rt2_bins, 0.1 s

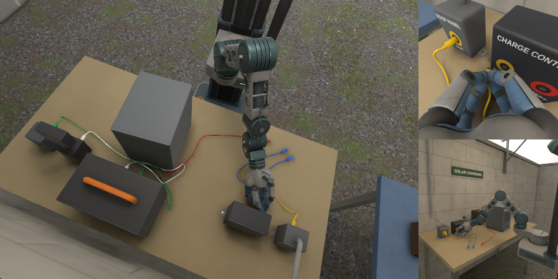R 726 285 36, 71 41 -57, 0 -82 -58, 4, tips 0 -9 160, 10 0 160, 0 14 156, -14 0 156. Base. Camera 937 54 922, -43 -4 -90, -27 96 9

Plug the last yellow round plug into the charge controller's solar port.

0 128 128 135 128 128 128 255 128 129 128 127 128 128 128 126 127 130 128 127 128 128 128
